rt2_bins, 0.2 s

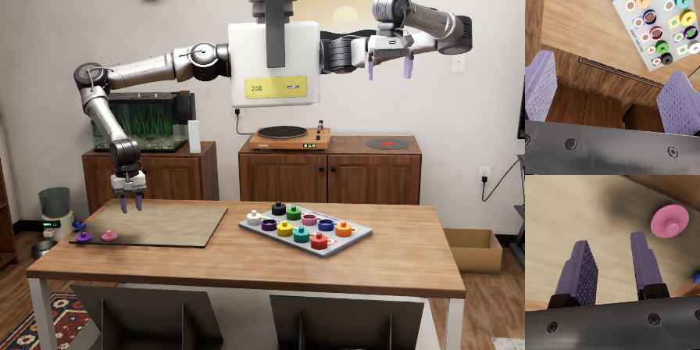R 332 -473 116, 0 1 -100, 36 -93 -1, 33. L 448 280 502, 0 0 -100, 0 -100 0, 94. Base. Camera 1953 -140 705, -95 4 -30, 6 100 -3

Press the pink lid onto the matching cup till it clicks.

0 132 95 119 128 128 128 165 128 128 128 128 128 128 0 128 128 128
